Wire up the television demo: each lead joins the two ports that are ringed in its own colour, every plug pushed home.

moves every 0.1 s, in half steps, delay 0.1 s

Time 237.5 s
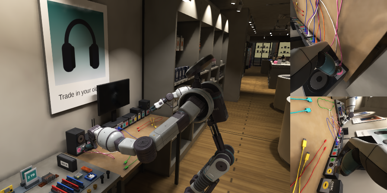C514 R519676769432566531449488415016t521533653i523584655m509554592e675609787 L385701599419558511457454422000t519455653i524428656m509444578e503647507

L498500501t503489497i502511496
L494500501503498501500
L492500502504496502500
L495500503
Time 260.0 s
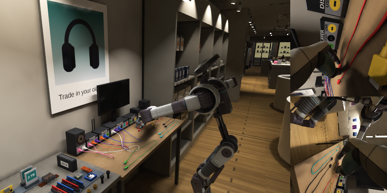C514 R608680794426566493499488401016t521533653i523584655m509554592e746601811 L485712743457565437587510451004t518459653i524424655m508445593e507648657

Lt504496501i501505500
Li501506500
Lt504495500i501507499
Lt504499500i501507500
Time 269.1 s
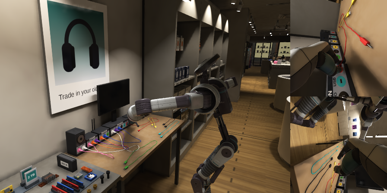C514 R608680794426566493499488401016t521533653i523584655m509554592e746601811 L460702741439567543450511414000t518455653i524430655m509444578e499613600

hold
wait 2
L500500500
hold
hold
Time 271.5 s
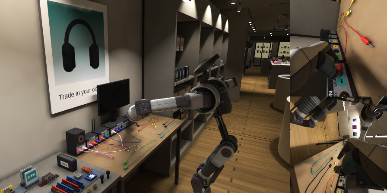C514 R607680794426567493499488401016t521533653i523584655m509554592e746601811 L459701742438566543451511413017t521468653i523416655m509445590e499613600

L549456503499470498500
L561464506498458496500
L564470512500450496500m500500501
L563480514500446496500e490524548
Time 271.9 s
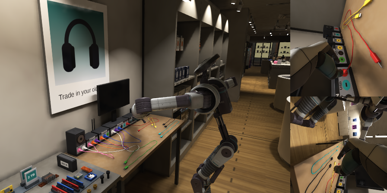C514 R608680794426566493499488401016t521533653i523584655m509554592e746601811 L470692741431568526475511404017t521468653i523416655m508445592e499611600

L560488513501446497500e488526568
L559488516501446497500e488526584
L557494517500446496500e490530598
L555494517500446496500e495532609
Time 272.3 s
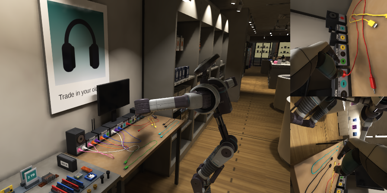C514 R607680794426567493499488401016t521533653i523584655m509554592e746600811 L481690743428570502509512401017t521468653i523416655m508446593e497615611

L555498517501446497500e500536616
L554498518501446497500e506536619
L553502516501444497500e512540619
L551500517501444497500e520542616
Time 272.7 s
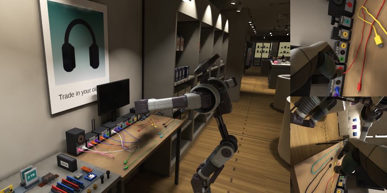C514 R608680794426567493499488401016t521533653i523584655m509554592e746601811 L494689745437572472551512415017t521468653i523416655m508446593e497624639

L551502517501446497500e526544611
L549504518501448497500e526526606
L547506517501454497500e518458608
L541502515499460498500e515392611
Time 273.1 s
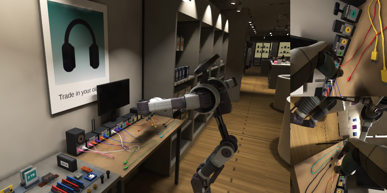C514 R607680794426567493499488401016t521533653i523584655m509554592e746601811 L506690748453574452579511440017t521468653i523416655m508446593e502626661

L537500515499460498500e524370612
L542504512501454497500e538384612
L545504513503448497500e549406607
L548504514504446498500e552430595
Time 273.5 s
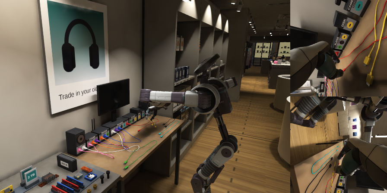C514 R608680794426567493499488401016t521533653i523584655m509554592e746601811 L514690749468575442592512464017t521468653i523416655m508446593e506607679

L546504515504448498500e550450581
L542510510504454498500e539474559
L533510510504462498500e530486544
L525514507502470499500e522496532
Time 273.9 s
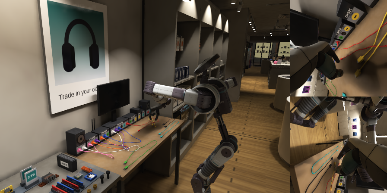C514 R608681794426567493499488401016t521533653i523584655m509554592e746601811 L525691751493577436599512503017t521468653i523416655m508446593e517596697

L516510506502480499500e515502520
L508508503e505504507
Le500502500
hold
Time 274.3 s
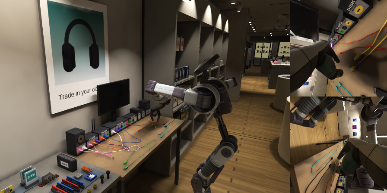C514 R607680794426566493499488401016t521533653i523584655m509554592e746601811 L528693753500578437598512515017t521468653i523416655m508446593e519596700

hold
hold
L503516501492498497500t501499500i500501500e511508515
L503532501483498496500e525514533
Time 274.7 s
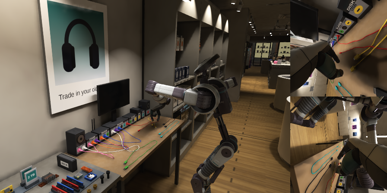C514 R608680794426566493499488401016t521533653i523584655m509554592e746601811 L528693752501577437598512515017t521468653i523416655m508446593e520597701

L503546503479500496500e534522544
L503550503480502498500t500499500e537526545
L503552501484500498500
L500544500
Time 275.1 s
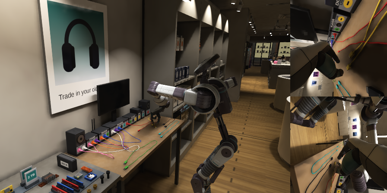C514 R608680794426567493499488401016t521533653i523584655m509554592e746600811 L529703752503567426598511514015t521467653i523417655m508446593e527603710

L499540498
L499532498500502500500
L502524499e499526498
L503516501
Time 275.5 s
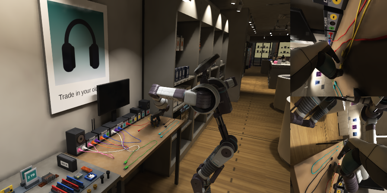C514 R607680794426567493499488401016t521533653i523584655m509554592e746600811 L529710752503565424598511514015t520466653i523417655m508446593e528609710

L500512500t502501500
Lt504502501
Lt506503501
Lt508503501
Lt506500501i500503500
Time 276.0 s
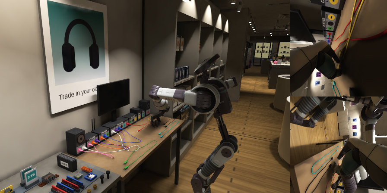C514 R608680794426566493499488401016t521533653i523584655m509554592e746601811 L529711752503565424598511514013t517464653i523417655m508446593e528610710

Lt505497501i500506500
hold
Lt505496501i501506500
Lt505495500i501506500
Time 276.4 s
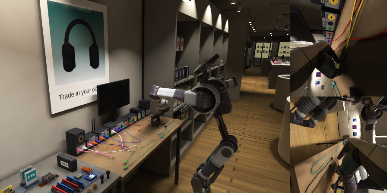C514 R608680794426566493499488401016t521533653i523584655m509554592e746601811 L529711753503565424598511514009t517463653i523422655m508445593e528610710

Lt505494500i501507500
Lt505493500i501508500
Lt504494500i501509499
Lt504496499i501507498
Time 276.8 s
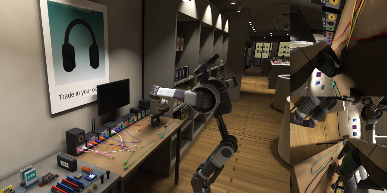C514 R608680794426566493499488401016t521533653i523584655m509554592e746601811 L529711752503565424598511513004t517459654i523425657m508445593e528610711

Lt505491497i502513495m500500497
Lt505485495i503518493m500501496
Lt505483495i504521493
Lm500500496
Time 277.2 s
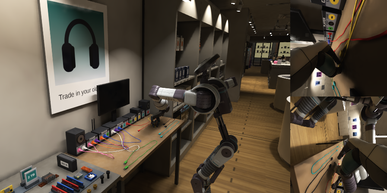C514 R608680794426566493499488401016t521533653i523584655m509554592e746601811 L529711752502565424598512513001t518457653i524426656m508446590e528610711

Lm501500496
Li503520493m501500496
Lm500500496
hold
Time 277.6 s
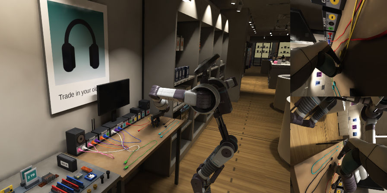C514 R608680794426566493499488401016t521533653i523584655m509554592e746601811 L529711752502565424598512513001t518457653i524426656m509446585e528610711

L502504499m500500496
L502484499501502497500
L499460503501508497500m500500496
L494438511502524499500t504487496i503517494m500499497
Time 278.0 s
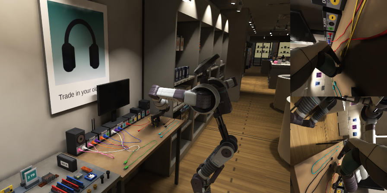C514 R607680794426566493499488401016t521533653i523584655m509554592e746601811 L529707753501565424599511511001t519458653i524427656m509446581e527607710

L492434521500540500500t503492498i502512496e490446487
L490446528500550500500t503493498i502510497m500499499e486464482
L489464529500554500500t503490498i502511497e478482475
L486476528500554500500t503488497i502512496e473494468
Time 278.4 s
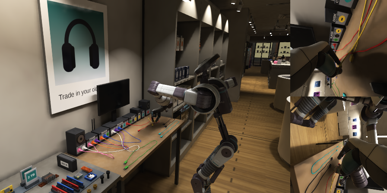C514 R608680794426566493499488401016t521533653i523584655m509554592e746600811 L526697757479565427598511482003t519459653i524428655m509445579e525599708

L485482526500556500500t502486496i502514495e468504462
L485486526502556499500t502485496i502515495e465508454
L487492525502556499500t503483495i502517494e468500455
L485494526503556501500t503482495e470488456
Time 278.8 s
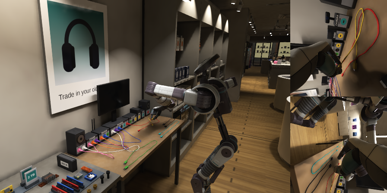C514 R607680794426566493499488401016t521533653i523584655m509554592e746600811 L521692765449566444579510440002t518459653i524428655m509444579e517598698

L484500524501558502500
L482502523500558500500e470476450
L480502524502556499500e460498432
L479504522502556499500e453524416
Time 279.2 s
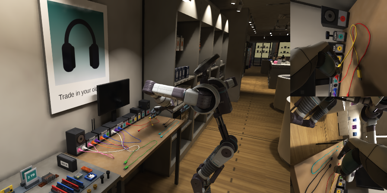C514 R608680794426566492499488401016t521533653i523584655m509554592e746601811 L517692772430565470548510413002t518459653i524428655m509444579e511595687

L475504524502556499500e449536402
L472504525502558499500e455528402
L472508525500558500500
L467508530500558500500
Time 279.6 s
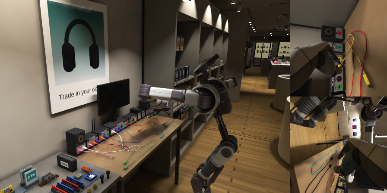C514 R607680794426566493499488401016t521533653i523584655m509554592e746601811 L512693777424565496514510401002t518459653i524428655m509444579e504600673

L463512531502558499500e479486431
L459516531502556499500e482494438
L453520533501552497500e487506449
L449526533501544497500e490520463
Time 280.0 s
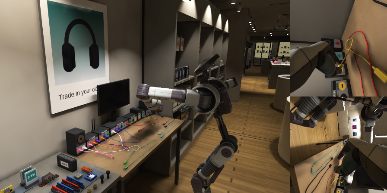C514 R608680794426566493499488401016t521533653i523584655m509554592e746601811 L504696787430565530469510405002t518459653i524428655m509444579e499598658

L446528532501534497500
L457532525499522498500
L467522519500510500500
L482512510t504485496i502515495
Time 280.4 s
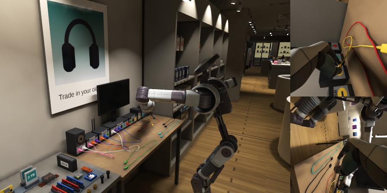C514 R607680794426567493499488401016t521533653i523584655m509554592e746600811 L495701792436565541454510412002t518459653i524428655m509444579e498602655

Lt504490497i502510497
L497500499t503492498i501508498
hold
hold
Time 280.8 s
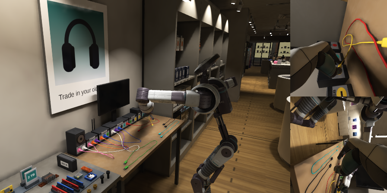C514 R608680794426566493499488401016t521533653i523584655m509554592e746600811 L494702793436565541453510412003t519459653i524427656m509444579e498604655

hold
hold
L499500503502500499500t503490498i502510497
L496498506506498498500
L494500507
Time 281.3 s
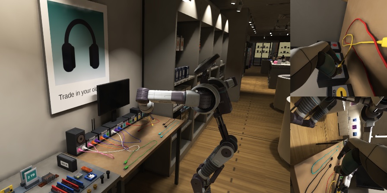C514 R608680794426566493499488401016t521533653i523584655m509554592e746600811 L494702794437565542453511412003t519459653i524427656m509444579e498606654

L495500504t502490497
L497498503502500499500
L497500499
L497502499
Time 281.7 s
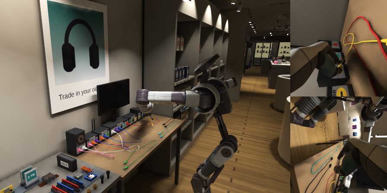C514 R607680794426566493499488401016t521533653i523584655m509554592e746600811 L493702794437565542454513412003t519459653i525427656m509444579e498607654

L497500503
hold
L498500501
L496500500
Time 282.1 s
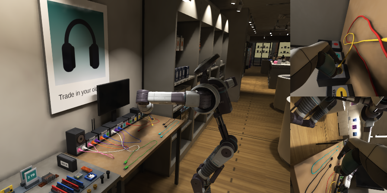C514 R607680794426567493499488401016t521533653i523584655m509554592e746600811 L492702795437565543454513412003t519459653i525427656m509444579e498608654

L496500502
L499500503
L496500502
hold
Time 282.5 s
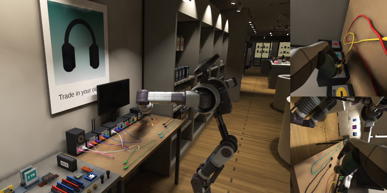C514 R608680794426566493499488401016t521533653i523584655m509554592e746600811 L492702795437565543454513412003t519459653i525427656m509444579e498608654

L496500502t502488497i501512496
L495500504t503486496i502514495
L493500503t503483495i502516494
L492500501502500499500t503481494i503517494
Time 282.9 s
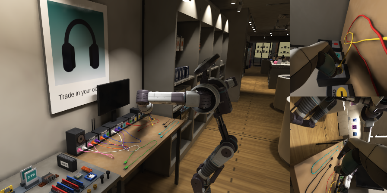C514 R608680794426566493499488401016t521533653i523584655m509554592e746600811 L492702795437565543454513412003t519459653i524428655m509444579e498608654

L491502504508500494500t503479493i503519493
L490502507t503478493i503520493
L491504508492500506500t503479493
L498502501500500500500
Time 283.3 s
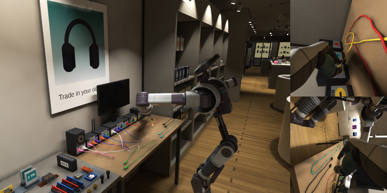C514 R608680794426566493499488401016t521533653i523584655m509554592e746600811 L492702795439565545454518413002t519458653i525428655m509444579e498612652

L497504499508498494500
R498504501
hold
hold
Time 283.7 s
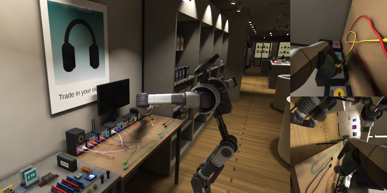C514 R607680794426566493499488401016t521533653i523584655m509554592e746600811 L492702795440565545455519413001t518458653i524428655m509444579e498614651

L497502503
hold
hold
L494502502503500501500
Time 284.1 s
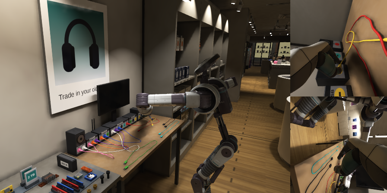C514 R608680794426566493499488401016t521533653i523584655m509554592e746600811 L492702795439565545455519413002t518458653i524428655m509444579e498614650

L497502503
L497502503
hold
hold
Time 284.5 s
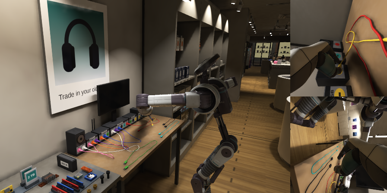C514 R608680794426566493499488401016t521533653i523584655m509554592e746600811 L492702795439565546455519413002t518458653i524428655m509444579e498615650

hold
L506500498496498502500
L515500494492498506500
L517500493490500507500
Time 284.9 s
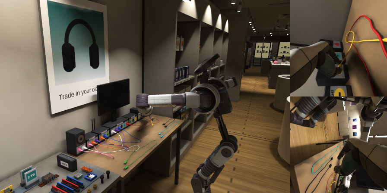C514 R608680794426567493499488401016t521533653i523584655m509554592e746600811 L493702795439565545455518413001t517458653i524428656m509444579e498614651

L510500493490500507500t505486496i502515495
L504498494493498503500t505488497i502513496
Lt505486496i502515495
Lt504490498i502510497
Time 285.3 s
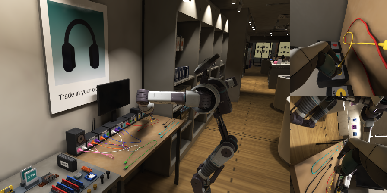C514 R608680794426566493499488401016t521533653i523584655m509554592e746600811 L495702794436565541455511411002t518458653i524427656m509444579e498607655

L498500501
hold
L496496502502502499500i501510497
L492494501504502498500
